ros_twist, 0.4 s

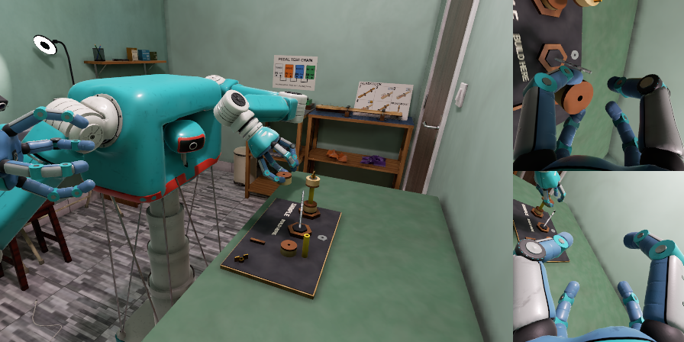R 237 -442 328, 72 69 -7, 69 -72 -1, 76, tips 0 -45 123, 44 0 123, 0 44 123, -44 0 123. L 431 -29 193, 74 9 -67, 40 75 53, 42, tips 0 23 121, 32 0 123, 0 -32 123, -21 0 121. Base. Camera 603 -717 469, -33 87 -37, 93 37 3

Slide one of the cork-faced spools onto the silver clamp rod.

right_twist: {linear: {x: 0.000, y: 0.000, z: 0.000}, angular: {x: 0.00, y: 0.00, z: 0.00}}
right_gripper: {position: 0.076}
right_thumb: {thumb_x: 0.000, thumb_y: 0.000, thumb_z: 0.000}
right_index: {index_x: 0.000, index_y: 0.000, index_z: 0.000}
right_middle: {middle_x: 0.000, middle_y: 0.000, middle_z: 0.000}
right_ring: {ring_x: 0.000, ring_y: 0.000, ring_z: 0.000}
left_twist: {linear: {x: 0.115, y: 0.015, z: -0.013}, angular: {x: -0.03, y: 0.07, z: 0.00}}
left_gripper: {position: 0.027}
left_thumb: {thumb_x: 0.000, thumb_y: 0.000, thumb_z: 0.000}
left_index: {index_x: 0.000, index_y: 0.000, index_z: 0.000}
left_middle: {middle_x: 0.000, middle_y: 0.000, middle_z: 0.000}
left_ring: {ring_x: 0.000, ring_y: 0.000, ring_z: 0.000}
cmd_vel: {linear: {x: 0.000, y: 0.000}, angular: {z: 0.000}}
